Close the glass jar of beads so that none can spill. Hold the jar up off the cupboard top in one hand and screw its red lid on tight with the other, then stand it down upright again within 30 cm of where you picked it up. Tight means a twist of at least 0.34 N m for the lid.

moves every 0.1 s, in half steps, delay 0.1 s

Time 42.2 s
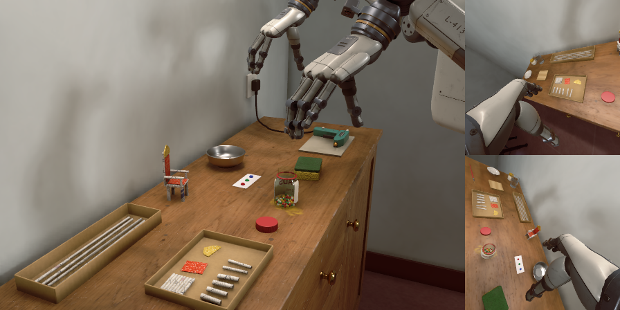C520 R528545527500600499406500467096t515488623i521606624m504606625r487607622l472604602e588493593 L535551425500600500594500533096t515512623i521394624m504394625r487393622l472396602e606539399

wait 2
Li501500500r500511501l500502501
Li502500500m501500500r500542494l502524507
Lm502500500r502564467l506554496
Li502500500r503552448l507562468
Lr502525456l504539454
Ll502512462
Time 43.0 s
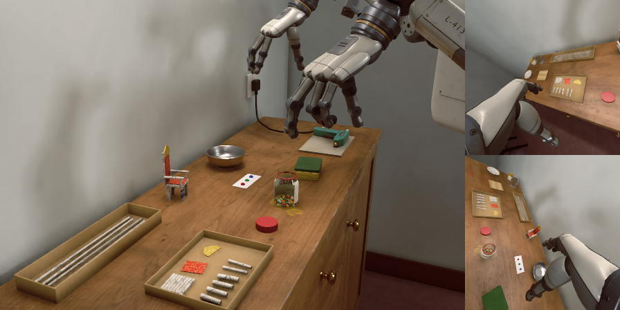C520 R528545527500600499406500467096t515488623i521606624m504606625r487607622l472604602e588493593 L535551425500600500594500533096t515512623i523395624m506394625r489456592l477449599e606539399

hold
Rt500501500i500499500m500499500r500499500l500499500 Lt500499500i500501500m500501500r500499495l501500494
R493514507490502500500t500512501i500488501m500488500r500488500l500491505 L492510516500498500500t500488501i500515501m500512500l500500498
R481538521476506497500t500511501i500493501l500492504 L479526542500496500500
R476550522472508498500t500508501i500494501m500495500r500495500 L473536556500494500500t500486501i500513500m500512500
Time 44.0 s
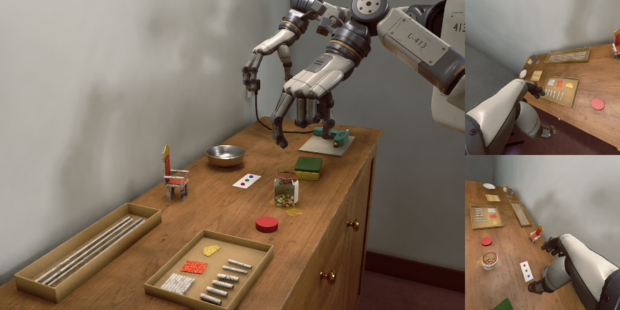C520 R523557529501597475404494473077t515502625i521593626m504596625r488594622l473592608e588529600 L529560439500600500592500539070t515496624i524412625m506409625r490460567l478461560e598543408

R500574476468510493500m500499500 L467564568500490500500i500499500
R505576462467510492500t500495499 L467572568500488503500
R509574444464512491500 L469578564500486503500
R518568428466512490500e522582462 L472584557500486500500
R522556418467510489500e518582453 L476590546500486500500
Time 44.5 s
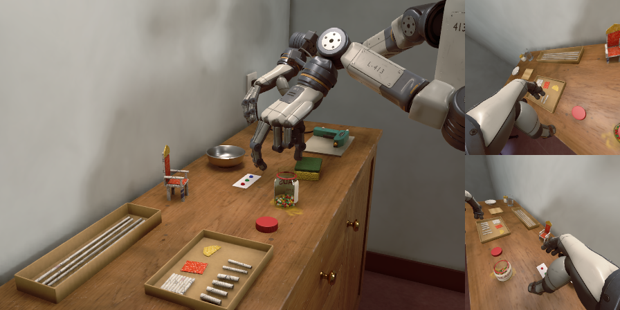C520 R523576520504585447402494484079t515500625i521594626m504594625r488594622l473592608e595553595 L520578456500600500588500548068t515495624i524411625m506411625r490460566l478461560e591550423

R525544408469508490500e517578444 L484598536500486500500
R524530417474508491500e513564446 L490586524500486500500
R518516438481506494500e510544459 L495562511500490503500
R510506466489502495500e507524475 L500536503500494503500
R505502487496500498500e502510489 L500516500
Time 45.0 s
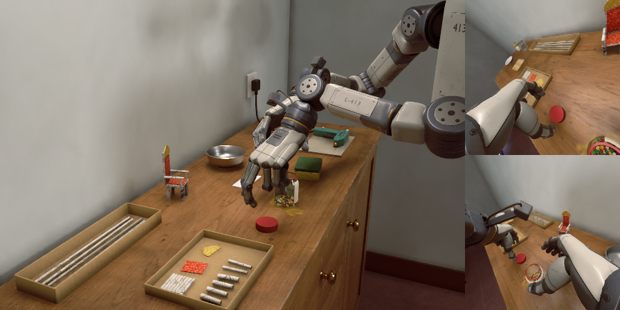C520 R529586498505568427400499492079t515500624i521594626m504594625r488594622l473592608e598571582 L516600465500600500581500558068t515495624i524411625m506411625r490460566l478461560e590557435

hold
hold
hold
hold
R499526496487500499500 L500516503
R501552492473500497500t500503500i500497500m500497500r500497500l499501500 L498534504t500499500
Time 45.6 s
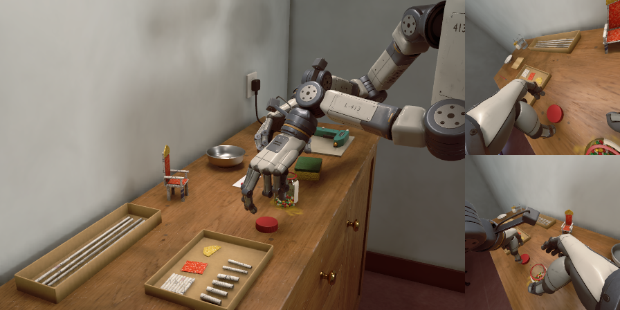C520 R530586497506567426400500492079t515500624i521594626m504594625r488594622l473592608e599572580 L516602465500600500581500559068t515495624i524411625m506411625r490460566l478461560e590558436

R503562490468500496500t500509501m500498500 L500538503t500494500i500503500m500503500l501500499
R501554492467500499500t500503500i500497500m500497500 L500532503t500498500l501500500
R500544490470500499500t500510500i500496500m500497500 L498526501t500492500i500504500m500504500r500500499l500500499
R500542493473502497500t500501500m500496500r500497500l500498501e506510488 L500524503t500499500i500503500m501503500r500500501l500500501
R498532494480502497500t500509500i500495500 L500518500t500493500i500503500m500503500r500500499l500500499
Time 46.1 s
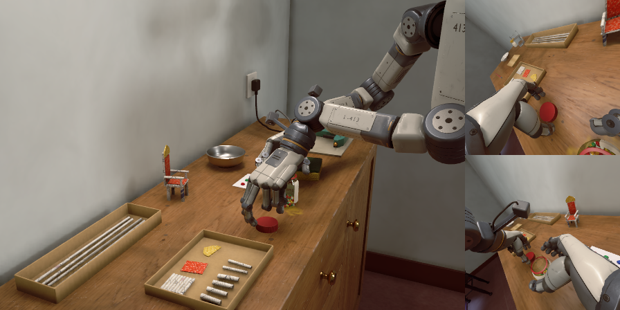C520 R530599493508542410400500492067t515508625i521589626m504590625r488591622l472592608e604574580 L516611465500600500581500559059t515489624i524415625m506415625r490460566l479461559e592561439

R500524493487500499500t500498500i500501500m500499500r500497500 L500514500t500502500i500501500m500501500r500500501l500500501
R501512494493500500500t500497500i500499500m500499500 Lt500502500
Ri500501500
L500500500
Rt500502500i500496500m500495500r500495500l500495500 Lt500495500i500505500m500505500
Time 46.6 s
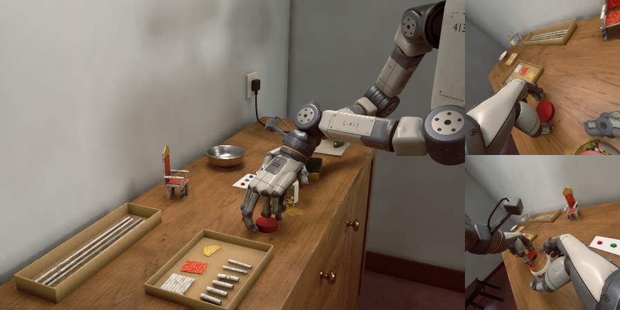C520 R530603492507534406400500492066t515507625i521588626m504588625r488588622l472590609e606578575 L516614466500600500581500559058t515489624i524417625m506416625r490460566l478461560e592561439

hold
Ri500496500m500495500r500495500l500495500 Li500505500m500505500
Rt500502500i500496500m500495500r500495500l500495500 Lt500496500i500505500m500505500
Rt500503500i500496500m500495500r500495500l500494500 Lt500496500i500505500m500505500
Ri500495500m500495500r500495500l500495500 Lt500496500i500505500m500505500
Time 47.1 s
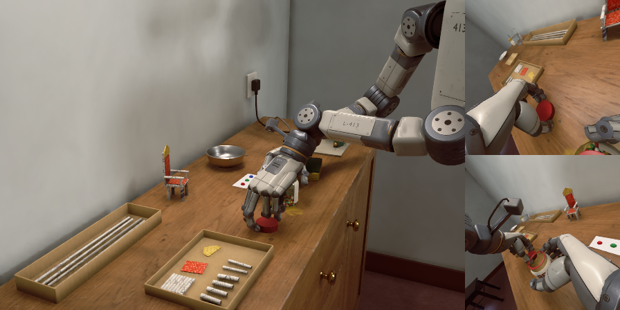C520 R530603492507534406400500492058t515509625i521582626m504581625r488581622l473582609e606578575 L516614466500600500581500559046t515484624i524423625m506423625r490460567l478461560e592561439

Rt500503500i500495500m500501500r500495500l500495500 Lt500496500i500505500m500505500
Rt500503500i500495500r500495500l500495500 Lt500501500i500505500m501500500
Rt500504500i500494500r500495500l500495500 Li500505500
Rt500499500i500494500r500495500l500495500 Lt500491498i499503499m500505498r500500499l501500499
Rt500501500i500499500m500499500r500499500l500499500 Lt502473494i499509498m499513496r500500497l501500497
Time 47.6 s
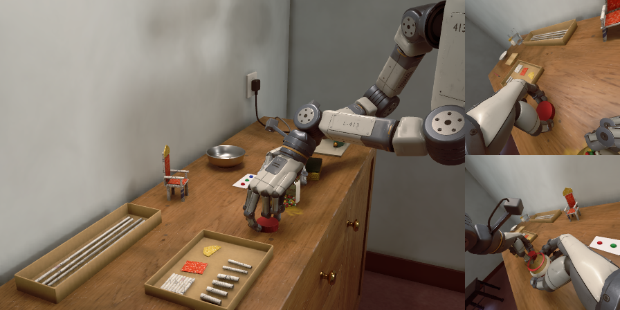C520 R530603492507534406400500492052t515511625i521576626m504581626r488575622l472575609e606578575 L516614466500600500581500559042t515484625i524429626m507425626r490460567l478461560e592561439

Rt501518497i500493498m500495499r500498499l500501500 Lt504459486i498516495m499519493
Rt502535492i500486496m500490498r500496499 Lt503467490i499515496m499516495r500500497l501500497
Rt503544486i499479494m500488497r500494499 Lt502472492i498513496m500515495r500500497l501500497
Rt502540488i499477494 Lr500500497
Rt502541487i499473493m500487497r501493498l500497500 Lr500500497l500500498
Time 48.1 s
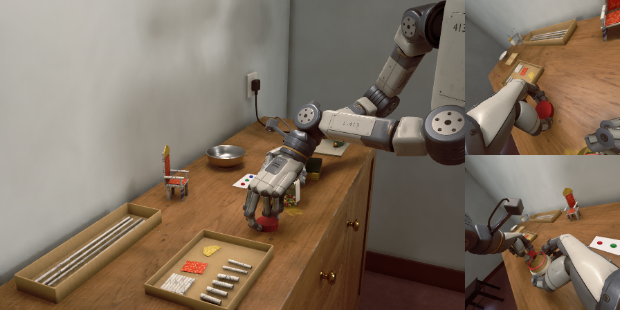C520 R530603492507534406400500492046t516516624i521575625m504578625r487575622l472574609e606578575 L516614466500600500581500559036t516479624i524429625m506427625r490460563l479461556e592561439

Rr501492498 Lr500500497l500500498
Rm501487497
Rt502542486m501488497r501494499 Lt501472492i499513497r500499497l500499498
R500500500 L500496500
R500492500 L500474500
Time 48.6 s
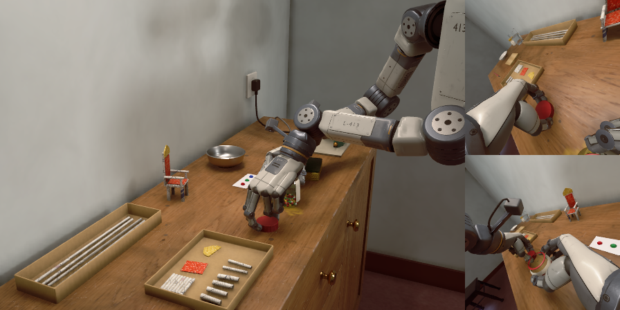C520 R530603492507534406400500492045t516515624i521574626m504577625r487574621l472572609e606578575 L516614466500600500581500559037t516480624i523429625m506427625r490460559l479461553e592561439

R502482499 L500446500502498499500r500499499l500499499e488478486
R503474498501500502500e486482522 L500422500502494499500e482468486
R505470497e486480525 L502408499503490498500
R509466496e490480524 L503400500503488498500t502470491i498514497m499516495r499499499l500499499
R518464494500500503500 L505396504505486497500t502466489i498516496m499518494e474450499
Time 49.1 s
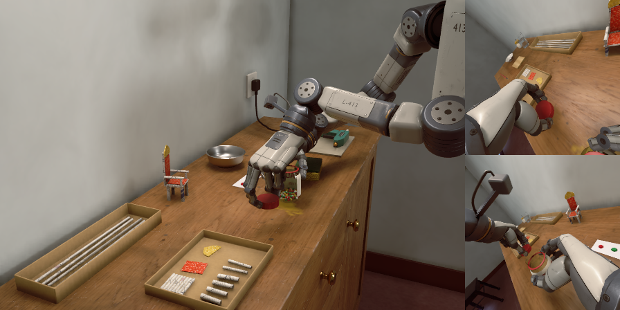C520 R530599491507535407400499492045t516516624i521574626m504577625r488574622l472572609e604575580 L516598466500600501578499562036t515480624i524429625m506427625r490458557l478459552e589556436

R529468492t501542486 L513398508505482497500t503462487i498518495m499520493r500499499e473442500
R532470490501500502500 L521404512507478495500t503461485i498519494m500521492r500499499e476436497
R535476487 L542420524509472496500e481438494
R537482486 L562444535510470497500e487448492
R540488487501500502500 L576472544510472497500e491444484
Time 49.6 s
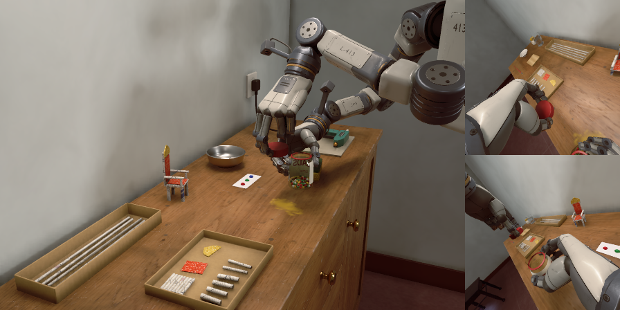C520 R538590489506536407400498493045t515516624i521574626m504577625r488574622l472572609e611575580 L524571470502600509563492577036t515479624i524430625m507427625r490457556l478458551e582538435

R538490488e533506494 L584494548509474496500e491436484
R535494490e527504496 L586512545508476497500e494450492
R532496490e527504493 L579520542508480497500e496468501
R524498493e521504492 L560520533506486498500e496478505
R514498495e514502495 L535514522503492498500e498482504
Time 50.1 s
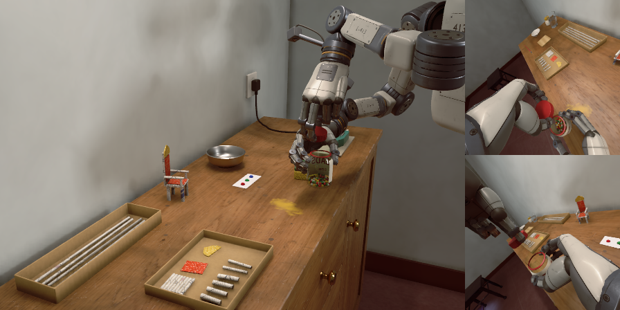C520 R547588486506537407400497493045t515516624i521574626m504577625r488574622l472572609e619577578 L544571480501599515546486588036t515479624i524430625m507427625r490457556l478458551e581527433

R506500498500498500500 L515508511503496498500e498482504
L505504504e500486497
hold
hold
R500500500
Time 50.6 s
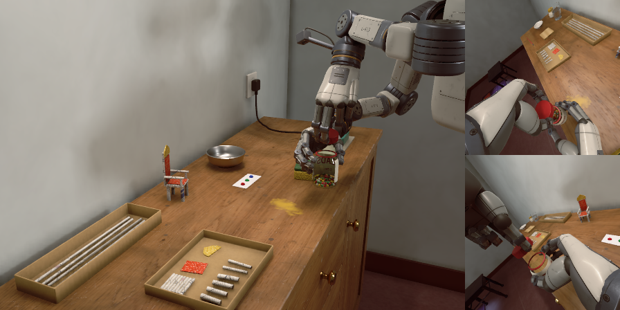C520 R549588485507537407400497492045t515516624i521574626m504577625r488574622l472572609e620576578 L548572483501599517542484589036t515479624i524430625m507427625r490457556l478458551e581523434

hold
hold
L501512504e498492504
L503522508e497488507
L503522505e500490503
L501516502e500492503
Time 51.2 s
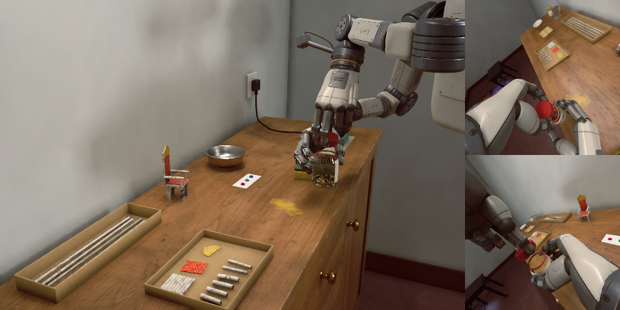C520 R549588485507537407400497492045t515516624i521574626m504577625r488574622l472572609e620577578 L549575484501599517542484589036t515479624i524430625m507427625r490457556l478458551e580522434

L499510506
L500504510499498498500
L501504512490488497500
L501506509482476498500
L500508507477470499500
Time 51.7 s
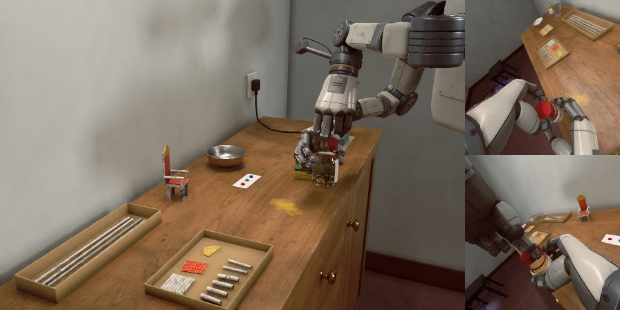C520 R549588485507537407400497492045t515516624i521574626m504577625r488575622l472572609e620577578 L549578486501599514539486591036t515479624i524430625m507426625r490457556l478458551e579522438

L500510503478470501500e493500556
L500512500486468500500t505461485i497519494e495498545
L500508497496466501500e499498526
L500504497500478500500e499498508
hold
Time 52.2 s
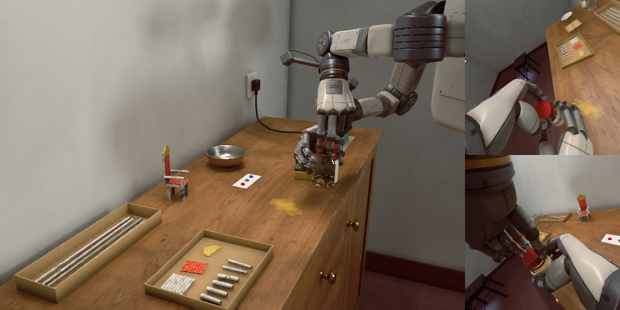C520 R549589485507537407400497492045t514516624i521574626m504577625r488575622l472572609e620576578 L549580486499600500508500600036t514479624i524430625m507426625r490457556l478458551e578522451

R500498500
hold
hold
L500502503502542499500
L500502503502584499500e502494452
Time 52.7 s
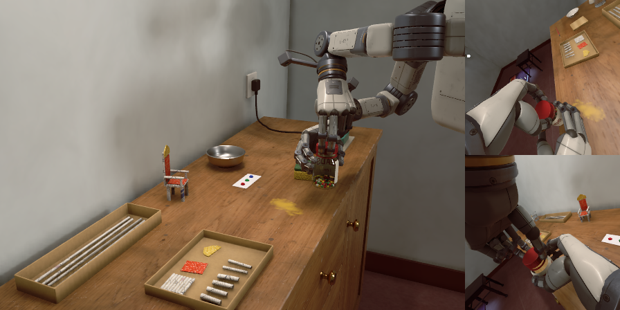C520 R549589485507537407400497492045t514516624i521574626m504577625r488575622l472572609e620576578 L549580485500600500510500599036t515479624i524430625m507427625r490457556l478458551e578521449

L502502503500602500500e504508433
L502502503500602500500e509512427
L502502503500604500500
L504502502500604500500e523498412
R500498500501500502500 L506502501500606500500
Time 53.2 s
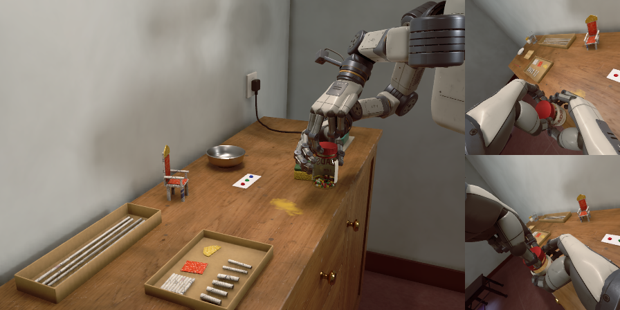C520 R549589485506537407400497492045t514516624i521574626m504577625r488575622l472572609e620577578 L549580486500600500580500560036t516479624i524430625m507427625r490457556l478458551e580521435

L506502501500604500500
L506502501500604500500
R500498500t505542486r501492498 L504502499500600500500e545484429
L506502498500594500500
L505502497502584499500
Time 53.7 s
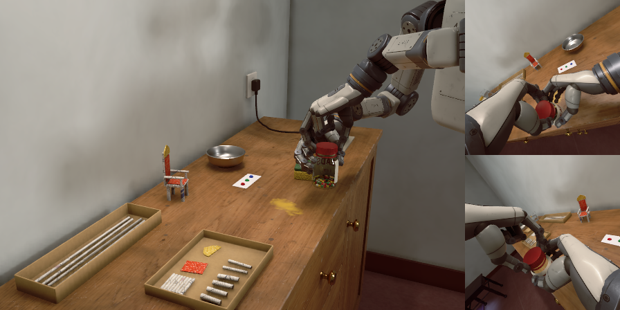C520 R549588485506537407400497492045t514516624i521574626m504577625r488575622l472572609e620576578 L550580486500600499595500468036t517479624i524430625m507427625r490457556l478458551e590519413

L503502498502578499500
L500502497500570500500
L500502497500566500500
L500502497500566500500
L500502497500570500500
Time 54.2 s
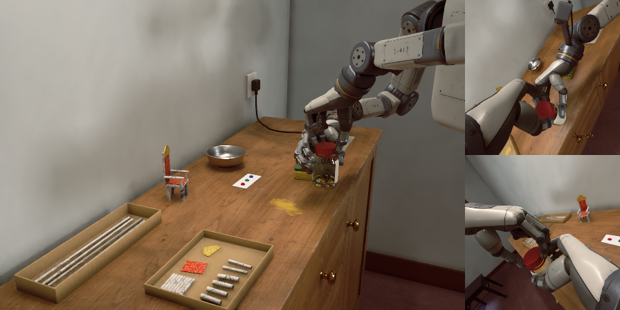C520 R549588485506537407400497492045t515516624i521574626m504577625r488574621l472572609e620576578 L551580486500600500547500412036t517479624i524430625m507427625r490457556l478458551e594518407

L502504496500572500500e484552519
L502504496498580501500
L501504494498592501500
L499502496497602500500t501461485m499520493
L499504496497604500500
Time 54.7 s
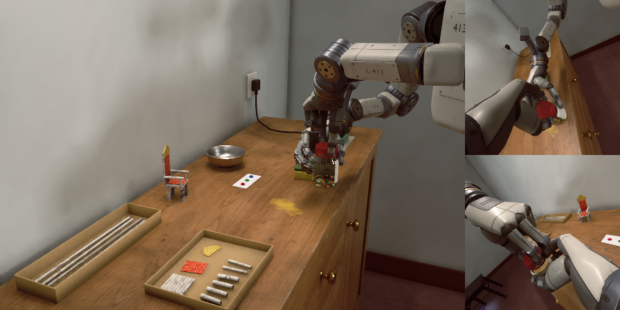C520 R549588485506537407400497492045t515516624i521574626m504577625r488574621l472572609e620577577 L551580485499600500484500401036t517479624i524430625m507427625r490457556l478458551e590528414

L499504496497604500500e455500599
L498504497497604500500
L498502497497606500500
L498502497498604501500
L496502498498600501500e489482599
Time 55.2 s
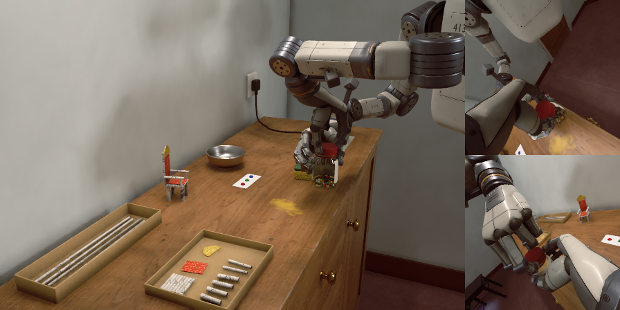C520 R549589485506537407400497492045t515516624i521574626m504577625r488574621l472572609e620577578 L550581485500600501411500455036t517479624i524430625m506427625r490457556l478458551e580529439

L496502498497586500500
L497500500496574501500e500476562
L497502500497560502500t497461485i498520494
L496502498497542502500e502480523
L498502497497522502500t492461485
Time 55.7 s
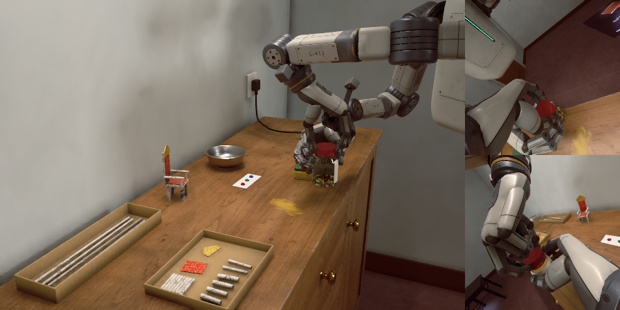C520 R549589485505537407400496493045t517515624i521574626m504577625r488574621l472572609e621577577 L550581485500600501404500527034t523479624i523429625m505429624r490457556l478458551e579524458

Rt501542486i499474492m502488497r500494499
L499502498498504501500t490462485
hold
Lt489462485
hold
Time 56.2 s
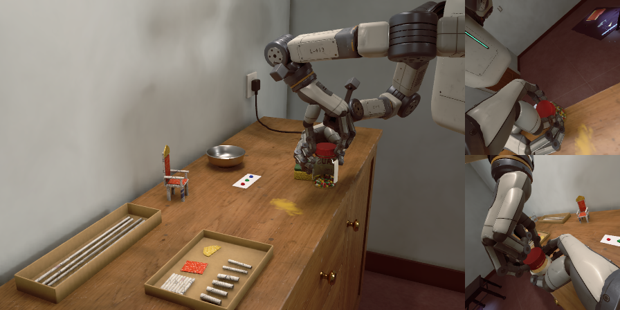C520 R549589485505538407400497493045t517515625i521574626m504577625r487573621l472572609e621578577 L550581485501600501406500535034t523479624i523429625m505429624r490457556l478458551e579522459

R502498499499490498500 L499500498497514502500t488461484
R499498498499482498500t500542486 L500500500497530502500
R498498501500482500500 L498500501498532501500
Lt487461484m502518494
hold
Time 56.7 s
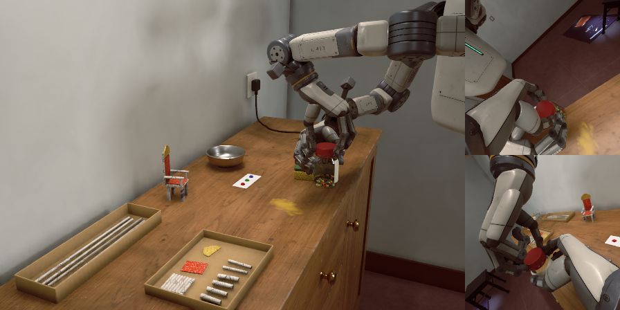C520 R549588485512537408401497486045t517515625i521573625m505576625r487573621l472572609e614574582 L550581485501600500412500547034t521479624i523430625m504429624r490457556l478458551e579522460

L500500497
Rt499543486i499476493r501495500
Lt490462485i498517495
R500498500 L500500500500498503500t495482495i499508498m501509497
L500500500498490501500t501500500i500499500m499500500
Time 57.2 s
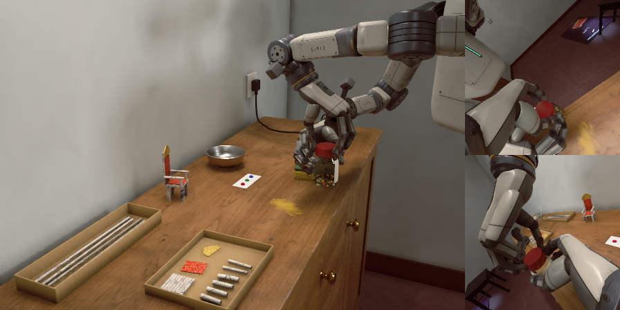C520 R549588485512537408401496486045t516514625i520573625m505576625r487573621l472572609e614574582 L549581485501600500412501548035t519479624i524430625m505428625r490457556l478458551e579522461

L499500498500486500500t500502500i500497500m500498500
L499498498500486500500t500504500i500495500m500496500
Rr501493498 L500498500500488503500t498511499i500488500m501488500r500502502l500501502
L500500500500490500500t497516500i500486501m501481500r500501504l500501503
R500500500500498500500 L502490499500486500500t496511500m501488500r500503505l501502506
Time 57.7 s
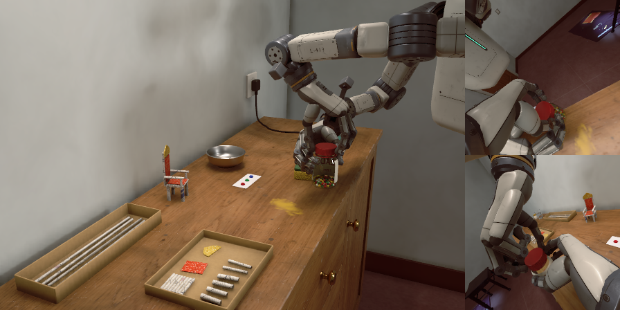C520 R549588485514537408401497484045t514515624i520573625m505577625r487574622l472572609e613573583 L549581485500600500407500537046t520484624i524424625m505423625r490458556l478458551e579523459

L502472499500476500500t496508500i500494500m501496500r500501506l501501504
R485500503500500500500 L504460495500468500500r500500504
R462500512500502500500 L509460491500466500500t499500500m500502500r500500504l500500502
R438508520498504501500 L508462487500468500500r500500502
R420518525498508501500 L511462485500466500500t500498500r500500502l500500502
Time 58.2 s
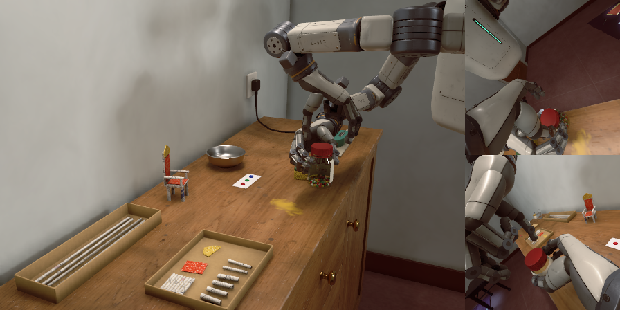C520 R545589486514537408401497484045t513515624i520573625m505577625r487574621l472572609e609571584 L550573483500600500401500515069t515496624i524413625m506412625r490459563l478460556e578519453

R424530525500510500500t504542486m499488496r501493499 L516464481500466500500r500500502
R450542516500510500500 L517466476500466500500e511476436
R473548510498508501500 L522468472500466500500l501500501e516472432
R491544504 L524470468502466499500
R497532500e529538462 L526472464502466499500
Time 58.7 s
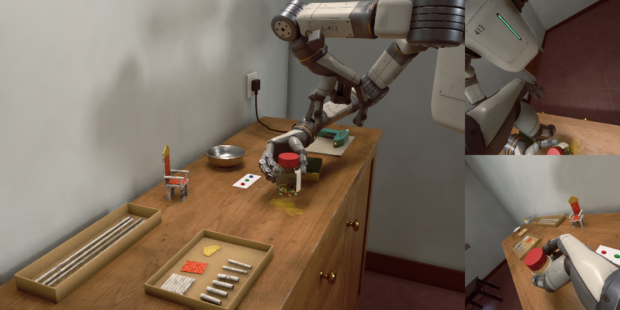C520 R530597491507536407400496491044t514515624i520573625m504577625r487574622l472572609e601572581 L554564478499600499401499483067t515494624i524412625m506412625r490460566l478460559e580513437

R498522497e543548443 L529472462500466500500l500501501
R500518500502502499500e541540447 L534474458500466500500
R502510503 L535476456500466500500
L537478452502466499500
L538482451502468499500
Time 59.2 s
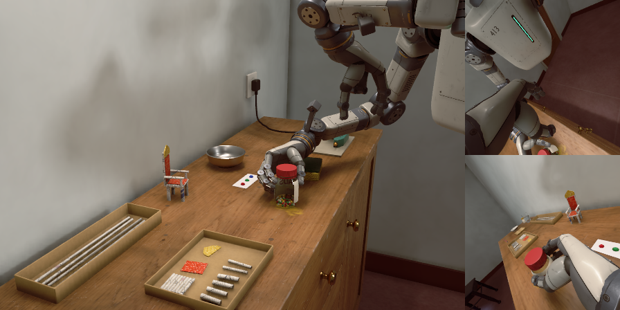C520 R529603491506536407400496492045t514515624i520573625m504577625r487574622l472572609e609581570 L563556467499600500412499453067t515494624i524412625m506412625r490460566l479461560e589509417

L533486457499474498500
L522490472499484498500
L510496486500492500500
hold
L500500500
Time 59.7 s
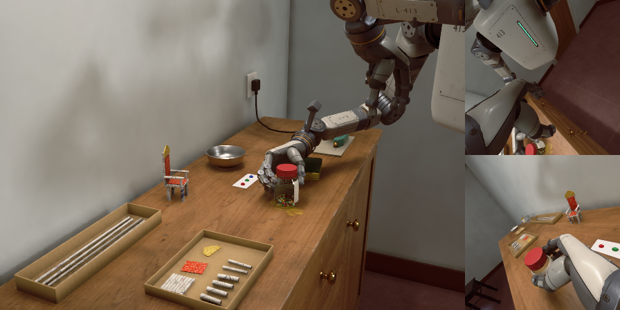C520 R529603491506536407400496492045t515515624i520573625m504577625r487574622l472572609e609581571 L570553457499600500423500436067t515494624i524412625m506412625r490460566l479461560e599508404

hold
Rt503541488i500477494 L500500500
R500504500500500500500t501520497i500489498m500494499r501497499
Rt500499500i499500500m500501500r500501500
Rt499498500i499502500m500502500r500503500l500503500
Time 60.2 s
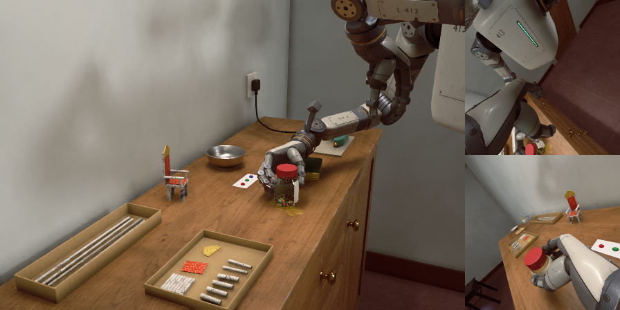C520 R529603491506536407400496492046t515514625i521573625m504577625r488574621l472572609e609581570 L570553457500600500423500436067t515494624i524412625m506412625r490460566l479461560e600508404

Rt500497500i499504500m500505500r500505500l500505500
Rt500490499i500511500m500511500r500511500l500516500
Rt500492499i501512499m500509500r500509500
Rt500496500i501508500m500503500
R500498500i501504500m500501500r500504500
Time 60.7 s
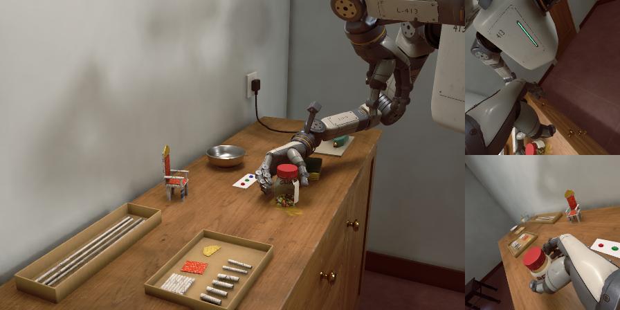C520 R529604491506536407400496492067t515505624i520586625m504587625r488585622l472587609e609581570 L570553457500600500423500436067t515494624i524412625m506412625r490460566l479461560e600508404

R500492510t500494500i500508500m500508500r500510500l501507498
R499482526i500508500
R496466542t500494500l500505498
R494450551m500502500l500503499
R493434556
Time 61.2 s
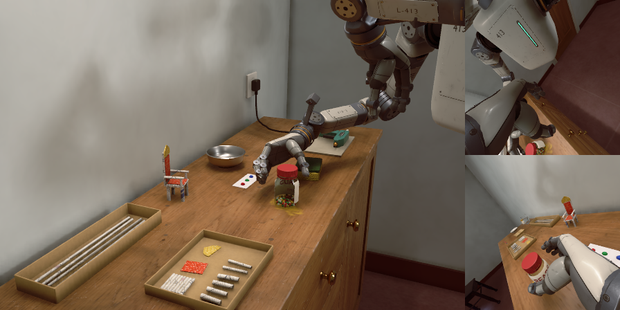C520 R529598498506536407400496492081t515499624i521595625m504595625r487595622l473593608e610579574 L570553457500600500423500436067t515494624i524412625m506412625r490460566l479461560e600508404

R495426555l499503499
R496424550
R496430540
R497446527
R499466516
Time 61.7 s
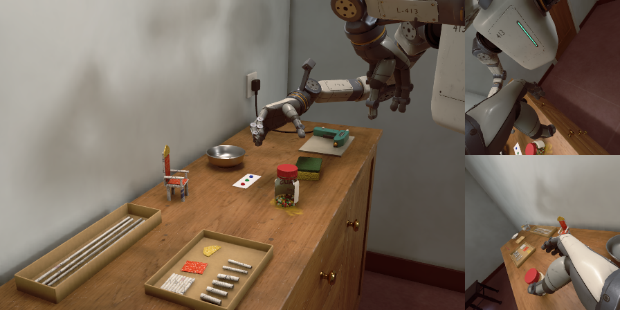C520 R528579511506536407400496492082t515498624i521595625m504595625r487595622l472596607e609569587 L570553457500600500423500436067t515494624i524412625m506412625r490460566l479461560e600508404

R499482508
hold
hold
hold
hold
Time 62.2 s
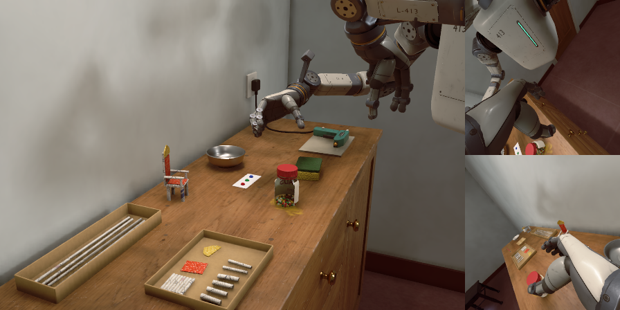C520 R528576513506536407400496492082t515498624i521595625m504595625r487595622l472596607e609566589 L570553457500600500423500436067t515494624i524412625m506412625r490460566l479461560e600508404

hold
hold
hold
hold
hold
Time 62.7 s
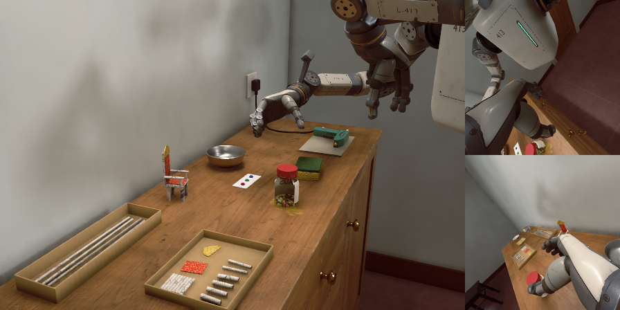C520 R527576512506536407400496492082t515498624i521595625m504595625r487595622l472596607e609566589 L570553457500600500423500436067t515494624i524412625m506412625r490460566l479461560e600508404

done
